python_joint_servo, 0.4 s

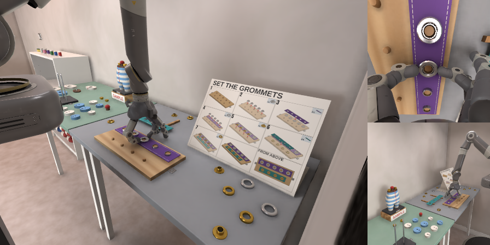R joints 1 45 17 127 -56 17 52, 446 106 27, 0 1 -100, 99 11 0, 37, tips 0 -32 158, 30 94 176, 0 28 160, -30 95 176. Torso joints 863. Camera 108 -553 435, 59 70 -41, 77 -64 1
arm.servo_j([0.015, 0.781, 0.297, 2.218, -0.979, 0.299, 0.902])
arm.gripper.move(0.037)
arm.move_thumb(0.000, -0.032, 0.158)
arm.move_index(0.030, 0.094, 0.176)
arm.move_middle(0.000, 0.028, 0.160)
arm.move_ring(-0.030, 0.095, 0.176)
torso.move(0.863)

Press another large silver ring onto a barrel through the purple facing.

arm.servo_j([0.058, 0.750, 0.336, 2.229, -0.974, 0.337, 0.837])
arm.gripper.move(0.048)
arm.move_thumb(0.000, -0.037, 0.158)
arm.move_index(0.030, 0.116, 0.164)
arm.move_middle(0.000, 0.034, 0.160)
arm.move_ring(-0.030, 0.116, 0.165)
